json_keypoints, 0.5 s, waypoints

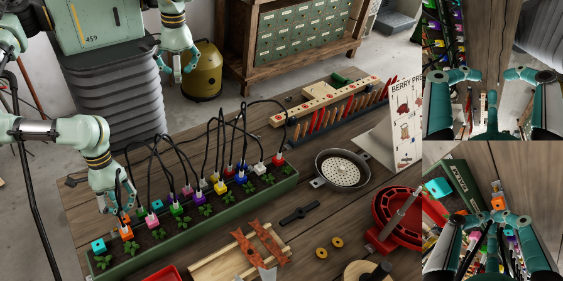R 583 -161 94, 30 2 -95, -61 77 -18, 7, tips 0 -13 144, 8 5 143, -11 6 144. L 415 112 329, 0 0 -100, -82 -58 0, 41, tips 0 29 133, 24 -14 132, -25 -15 133. Base. Camera 1106 -185 802, -62 36 -70, 51 86 0
{"right": {"points": [546.5, -163.9, 208.5, 591.2, -171.9, 96.6, 574.7, -150.9, 91.8], "thumb": [0.0, -12.9, 143.7], "index": [7.7, 5.0, 143.1], "middle": [-11.4, 5.6, 143.6]}, "left": {"points": [415.3, 112.7, 449.5, 389.9, 94.5, 329.6, 439.9, 130.0, 329.3], "thumb": [0.0, 28.9, 132.8], "index": [24.4, -14.4, 132.4], "middle": [-24.6, -14.5, 132.5]}, "base": [0.0, 0.0, 0.000]}

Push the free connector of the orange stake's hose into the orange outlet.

{"right": {"points": [547.0, -165.8, 198.7, 592.7, -177.7, 86.6, 567.9, -147.1, 80.3], "thumb": [-1.0, 11.1, 127.7], "index": [-17.3, -12.0, 120.1], "middle": [16.6, -13.4, 118.6]}, "left": {"points": [415.3, 112.2, 449.3, 389.8, 94.0, 329.4, 439.9, 129.5, 329.1], "index": [24.4, -14.5, 132.3], "middle": [-25.8, -15.2, 132.4]}, "base": [0.0, -0.2, 0.000]}
